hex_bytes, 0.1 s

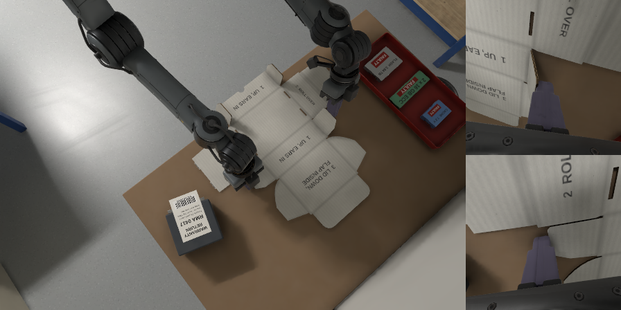R 46 923 142, 16 97 -20, 77 1 64, 0. L 286 882 343, 4 93 -38, 75 22 62, 0. Base. Camera 939, 0 97 24, 100 0 0

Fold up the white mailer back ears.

800800800800800800FFF80C78282580C7F87F2FEE800800800
